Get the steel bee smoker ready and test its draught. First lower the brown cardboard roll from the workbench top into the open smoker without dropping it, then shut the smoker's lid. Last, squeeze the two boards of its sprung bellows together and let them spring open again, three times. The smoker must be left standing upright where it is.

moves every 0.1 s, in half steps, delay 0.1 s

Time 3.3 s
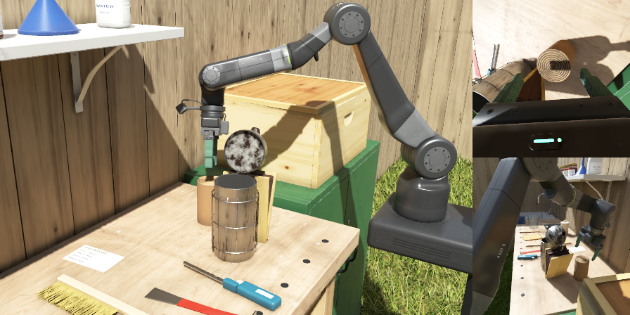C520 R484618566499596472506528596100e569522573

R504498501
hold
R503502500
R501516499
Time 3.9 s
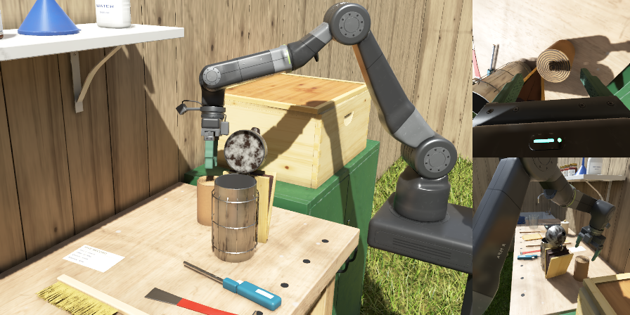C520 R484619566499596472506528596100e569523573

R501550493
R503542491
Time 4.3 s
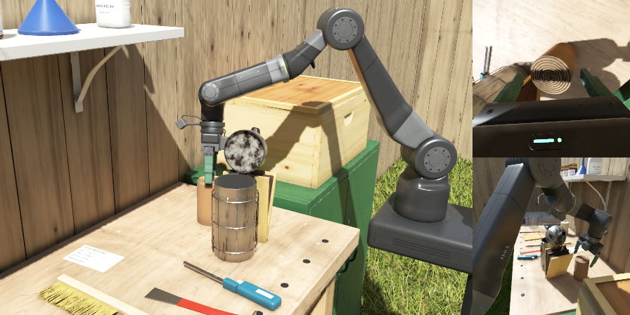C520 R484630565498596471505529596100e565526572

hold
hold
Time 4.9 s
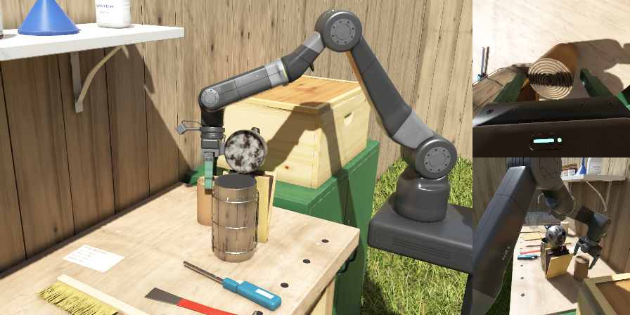C520 R484632564498596471505529596100e564527572

hold
hold
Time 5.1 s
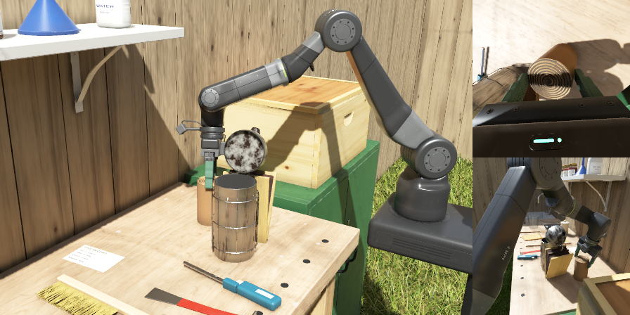C520 R484632564498596471505529596080e564527572

hold
R503498500500500500497
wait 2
R503482500
R501464496500504500500
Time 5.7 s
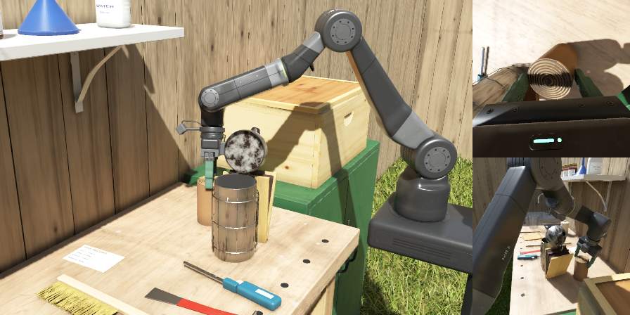C520 R484632564499596472505528596080e564527572

R498448487500512500500
R495440476500518500500
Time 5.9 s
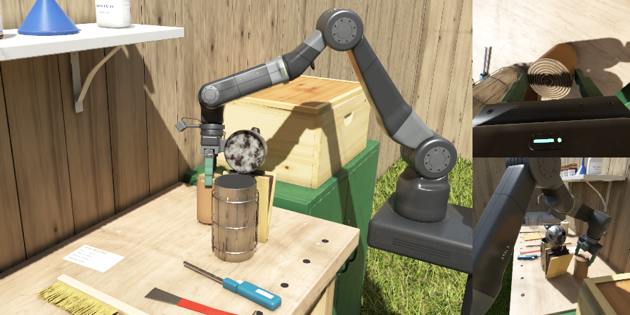C520 R484629564498596472506528596080e566525572

R491434463499528501500
R488432455499534501500
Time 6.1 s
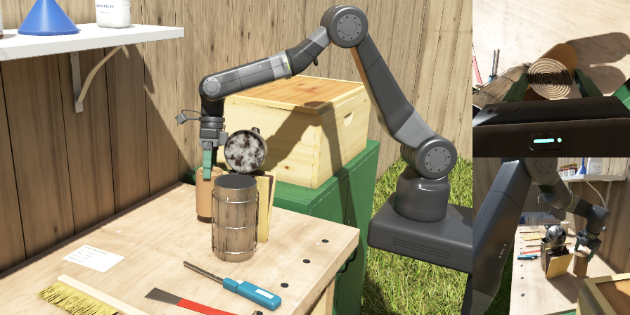C520 R483623561497596472512528595080e568523571

R486432451500538500500
R486432451500538500500
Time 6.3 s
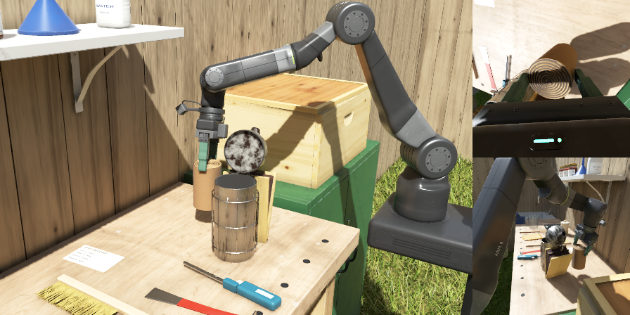C520 R481614555492596472527529592080e573520568

R486434451500538500500
R488432452499538501500
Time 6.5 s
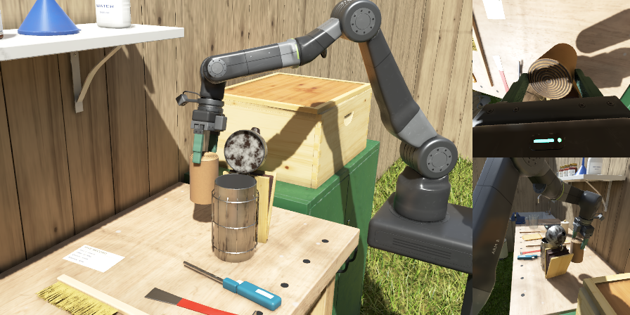C520 R480609551489596474537528588080e574520567

R486432451499538501500
R486432451500538500500
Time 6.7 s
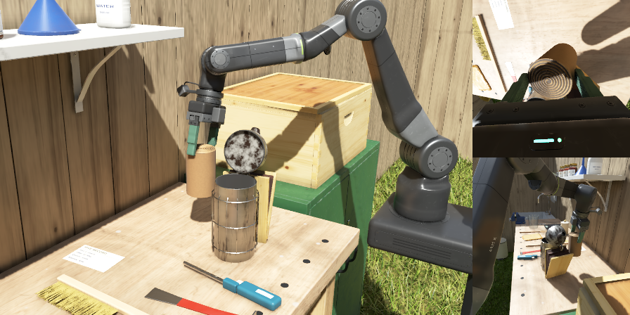C520 R478602546485596475549529582080e576518564

R488434452500538500500
R489434454500538500500
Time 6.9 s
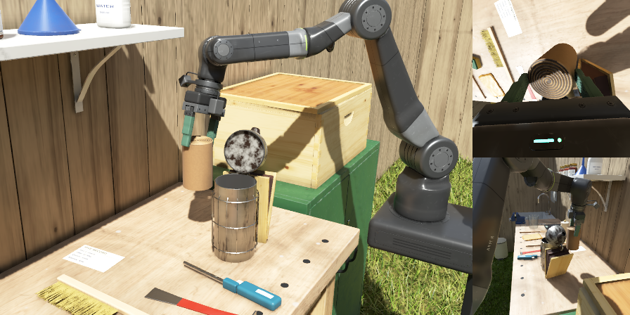C520 R477595540482596478560529575080e578518562

R496438455499538501500
R506446456499538501500
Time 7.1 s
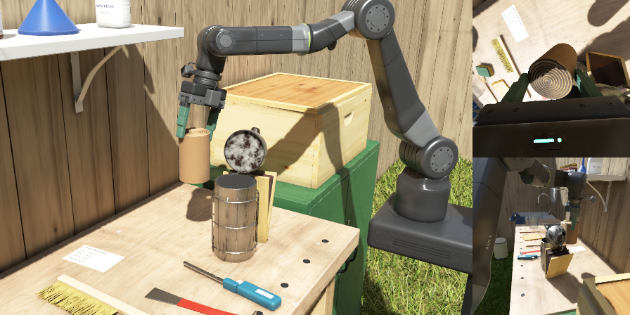C520 R475586534478596482572528563080e579518558

R523458461500538500500
R542470465500538500500
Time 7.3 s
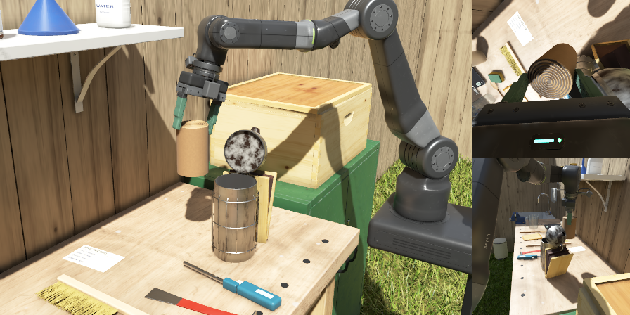C520 R475582531476596484578529555080e581517557

R562484471500538500500
R577492475499538501500
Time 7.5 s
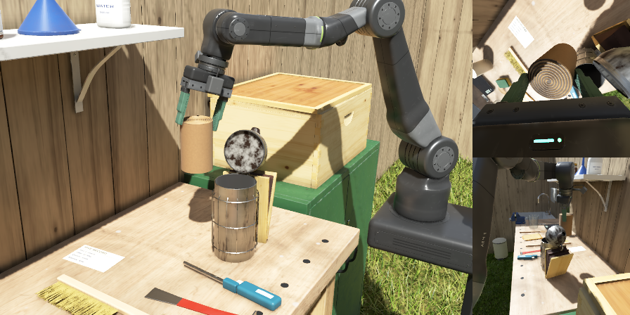C520 R479579527474596487586529543080e584515556

R582500479499536501500
R577502480500534500500
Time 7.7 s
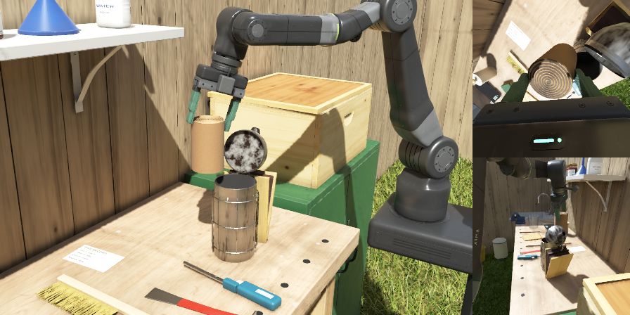C520 R487578524472596491591529531080e591512556

R559502485501526499500
R537502491500516500500
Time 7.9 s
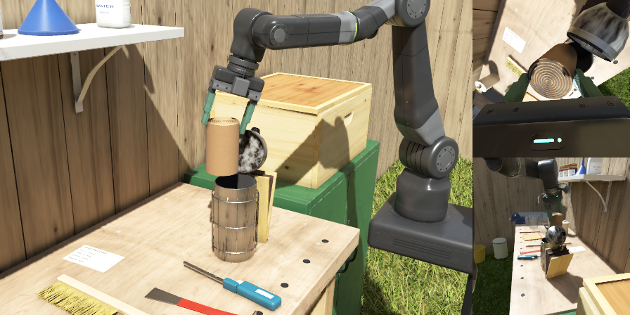C520 R495578522471596494594529519080e598509556

R518500498
R507498501499502499500
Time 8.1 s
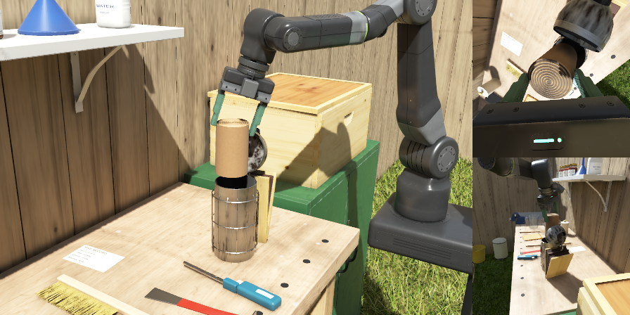C520 R499579520471596497595529513080e601508557

hold
hold
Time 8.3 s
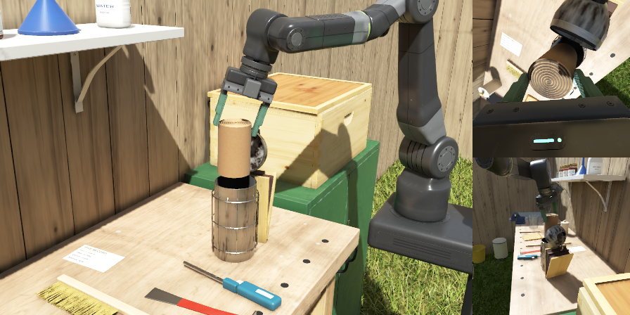C520 R500579520471596496595529512080e602508557

hold
hold
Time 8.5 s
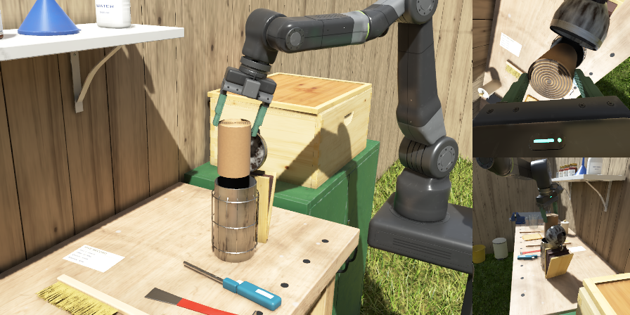C520 R500579520472596496595529512080e601508557

R507510501
R511522500500502500500
R510534498
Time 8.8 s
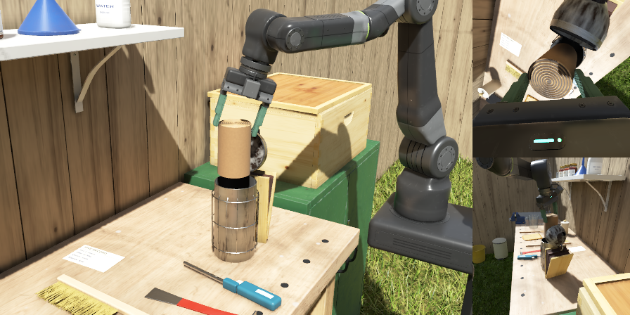C520 R500580520471596496595529512080e602508557

R506546500
R501562501
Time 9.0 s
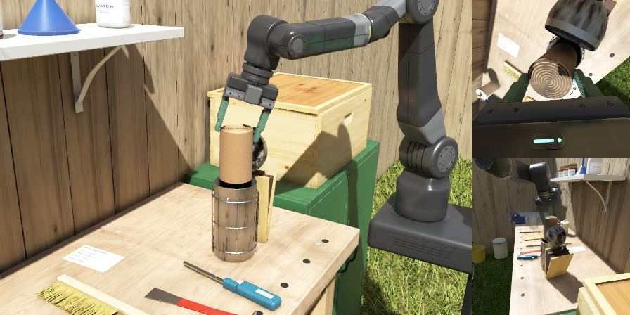C520 R501583520471596497595529511080e602508556

R500572503
R496576501
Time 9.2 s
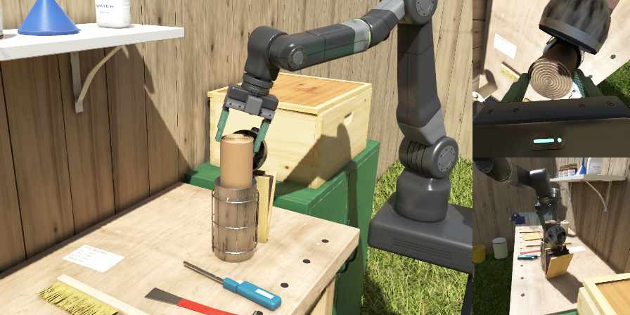C520 R501590520472596497595529511080e600508556

R493574502
R492566500
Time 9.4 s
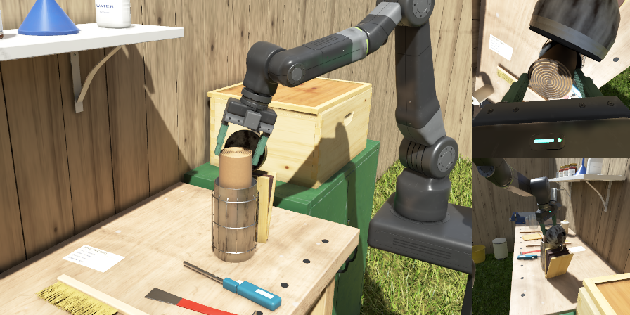C520 R501598520472596497595529511080e598510554

R492556500
R496542501
